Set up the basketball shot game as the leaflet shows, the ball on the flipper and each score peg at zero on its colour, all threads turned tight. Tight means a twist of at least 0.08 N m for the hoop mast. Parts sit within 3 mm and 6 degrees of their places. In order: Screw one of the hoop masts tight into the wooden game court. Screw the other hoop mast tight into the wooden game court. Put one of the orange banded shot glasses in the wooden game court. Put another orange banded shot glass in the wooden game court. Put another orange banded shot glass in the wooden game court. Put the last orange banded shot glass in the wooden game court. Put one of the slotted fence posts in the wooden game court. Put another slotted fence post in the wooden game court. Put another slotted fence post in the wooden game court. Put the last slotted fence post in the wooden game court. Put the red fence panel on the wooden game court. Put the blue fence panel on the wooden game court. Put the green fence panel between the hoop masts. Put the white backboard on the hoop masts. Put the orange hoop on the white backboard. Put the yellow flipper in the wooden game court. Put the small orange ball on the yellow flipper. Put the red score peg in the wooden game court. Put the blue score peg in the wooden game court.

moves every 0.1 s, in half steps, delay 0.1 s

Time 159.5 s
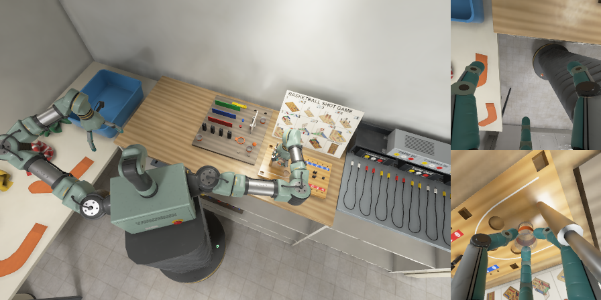C561 R582802402500600499485501599031t500476646i521511646m480512646e576736332 L360737404500600500597500523142t500582647i571459647m429459647e307691360

R498508496
hold
hold
hold
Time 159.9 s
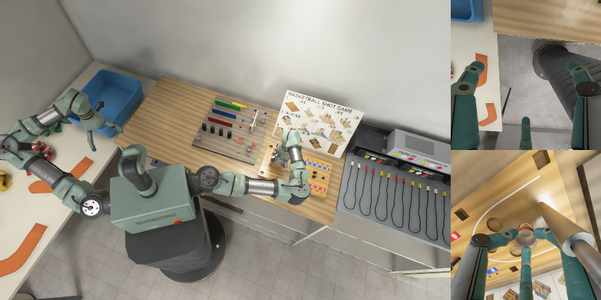C561 R582804402500600499485501599031t500476646i521511646m480512646e576737333 L360737405500600500597500523142t500582647i571459647m429459647e307691360

R499498498
hold
Rt500506498i492496497m507495497
Rt500501500i499500500m500500501
Rt500498500i501501500m499501500
Rt500497500i503501500m498502500
Rt500496500i503501500m497502500
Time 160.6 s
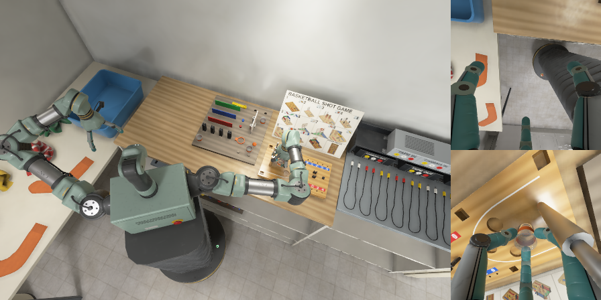C561 R582804402500600499485501599034t500475646i522512647m479513647e576737333 L360737404500600500597500523142t500582647i571459647m429459647e307691360

Rt500493500i507503500m494504500
Rt500495500i505503500m494503500
Rt500496500i504503500
hold
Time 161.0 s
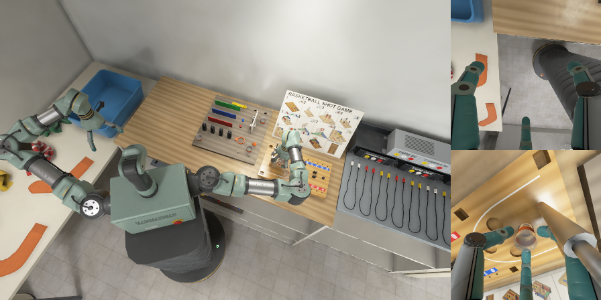C561 R582804402500600499485501599047t500468646i528515647m473516646e576737333 L360737405500600500597500523142t500582647i571459647m429459647e307691360

hold
Rm499500500
hold
R499486498
R498470496
R498442496
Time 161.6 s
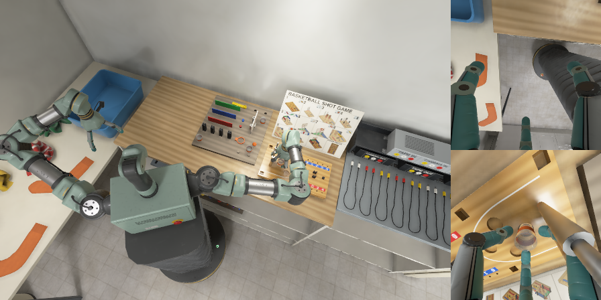C561 R582803402500600499485501599050t500467646i528516647m472516646e576737333 L360737404500600500597500523142t500582647i571459647m429459647e307691360

R498416496
R499392498e503470501
R497374499
R497366504
